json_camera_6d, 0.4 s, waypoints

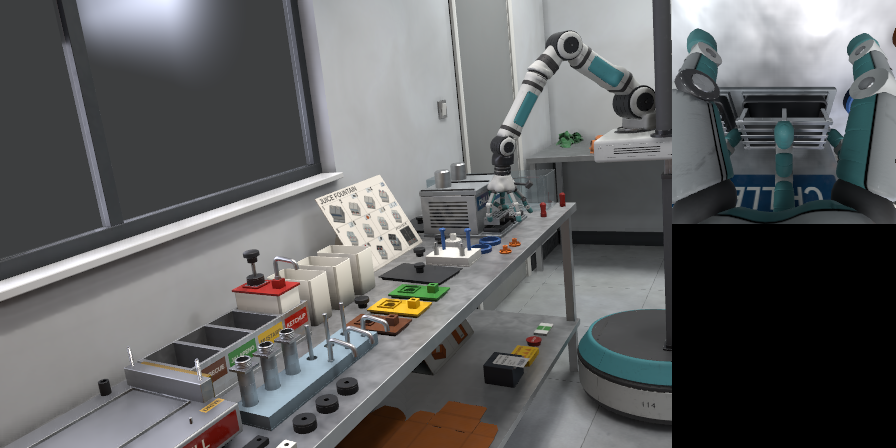R 610 -37 2316, 5 96 27, -100 6 -3, 112, tips 0 -106 138, 98 -32 140, 41 53 148, 11 -15 113, -62 -22 148. Base. Camera 616, -14 -97 -21
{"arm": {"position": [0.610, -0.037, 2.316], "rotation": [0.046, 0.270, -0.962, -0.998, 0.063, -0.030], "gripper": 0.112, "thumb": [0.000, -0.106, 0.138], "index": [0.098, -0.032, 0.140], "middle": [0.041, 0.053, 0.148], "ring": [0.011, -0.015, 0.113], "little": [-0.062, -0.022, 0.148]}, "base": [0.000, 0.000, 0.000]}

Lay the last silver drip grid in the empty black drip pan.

{"arm": {"position": [0.614, -0.025, 2.315], "rotation": [0.059, 0.331, -0.942, -0.997, -0.022, -0.070], "gripper": 0.097, "thumb": [0.000, -0.106, 0.138], "index": [0.098, -0.032, 0.140], "middle": [0.029, 0.043, 0.148], "ring": [0.011, -0.015, 0.113], "little": [-0.049, -0.015, 0.149]}, "base": [0.000, 0.000, 0.000]}
